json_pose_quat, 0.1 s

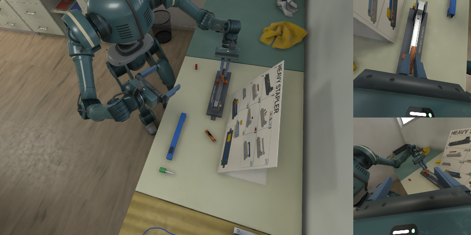R 460 -94 303, -14 97 -20, 98 11 -16, 110. L 473 225 81, 33 -52 -79, -84 -54 0, 11. Base. Camera 881 -312 851, -43 23 -88, 64 76 -11
{"right": {"position": [0.460, -0.094, 0.303], "rotation": [0.509, -0.552, -0.545, -0.373], "gripper": 0.110}, "left": {"position": [0.473, 0.225, 0.081], "rotation": [0.155, 0.831, -0.451, 0.286], "gripper": 0.011}, "base": [0.000, 0.000, 0.000]}

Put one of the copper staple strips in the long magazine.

{"left": {"position": [0.471, 0.229, 0.077], "gripper": 0.007}}
